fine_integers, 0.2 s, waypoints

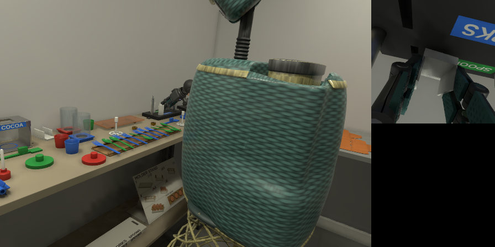R 790 -501 67, 76 5 -65, -3 100 4, 39. Base. Camera -316 749 404, 57 -77 -26, -78 -61 10
79023,-50117,6735,-181,22820,620,3901,0,0,0

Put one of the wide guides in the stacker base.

79137,-50165,8073,3329,23048,1367,2912,2,0,2
